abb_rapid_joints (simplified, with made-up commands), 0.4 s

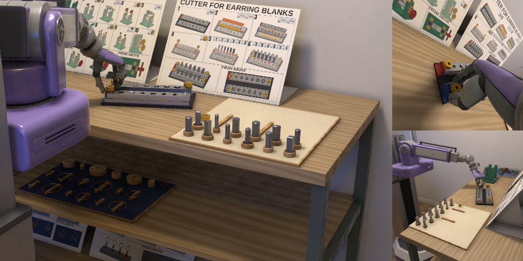R joints -25 79 40 -34 -57 62, 624 181 53, 1 -2 -100, 92 -40 2, 31, tips 15 24 122, 23 70 123, 6 71 123, -9 31 75, -18 31 65. Torso joints 702. Base. Camera -864 -854 626, 83 42 -37, 45 -89 1
MoveAbsJ [-24.8,78.9,40.5,-34.0,-57.0,61.7], v10, fine, tool0;
g_MoveTo 30.8;
Set_thumb [15.2,24.5,122.1];
Set_index [23.2,69.7,123.0];
Set_middle [6.3,70.7,122.9];
Set_ring [-8.6,30.6,75.1];
Set_little [-17.5,30.9,64.9];
Set_torso [702.2];
Set_base [0.0,0.0,0.0];

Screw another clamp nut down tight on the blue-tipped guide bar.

MoveAbsJ [-14.5,78.2,16.7,7.3,-40.3,-11.4], v500, fine, tool0;
g_MoveTo 29.5;
Set_thumb [15.3,24.5,122.2];
Set_index [23.2,69.6,123.0];
Set_middle [6.3,70.5,122.9];
Set_ring [-8.6,31.6,78.1];
Set_little [-17.5,32.9,70.9];
